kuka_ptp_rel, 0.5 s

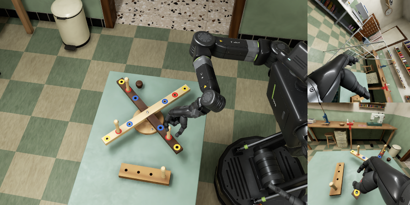R joints 108 14 -85 101 55 -98 136, 550 30 213, 35 39 -85, 72 -69 -1, 18, tips 15 24 124, 15 70 125, 7 44 74, -10 40 66, -22 39 59. L joints -1 61 79 142 77 -92 129, 329 421 377, 88 -46 -6, -42 -84 34, 96, tips 15 12 123, 21 -106 124, 4 -106 125, -13 -107 122, -28 -104 102. Torso joints 206. Base. Camera 686 693 1464, -6 -54 -84, -99 16 -4

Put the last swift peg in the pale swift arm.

R: PTP_REL {A1 -5.35, A2 -15.02, A3 -6.12, A4 -16.44, A5 -2.82, A6 -1.37, A7 3.77}
R: GRIP(17.5)
L: PTP_REL {A1 0.05, A2 0.33, A3 0.02, A4 0.13, A5 0.06, A6 -0.09, A7 0.37}
